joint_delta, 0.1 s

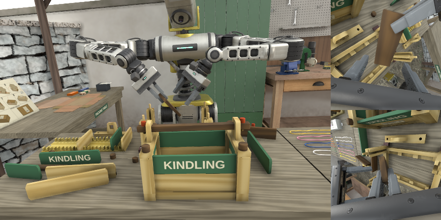R joints 102 59 -107 123 -66 47 -139, 362 -92 228, 0 63 -78, 21 -76 -61, 11. L joints 83 40 -89 130 -97 52 -134, 309 -20 220, 0 -63 -78, -69 -56 45, 75. Torso joints 455. Base. Camera 1173 2 433, -95 -10 -30, -9 99 -7

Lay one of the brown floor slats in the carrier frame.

R500501500499501500499489 L490487493491482495506500 B500500500
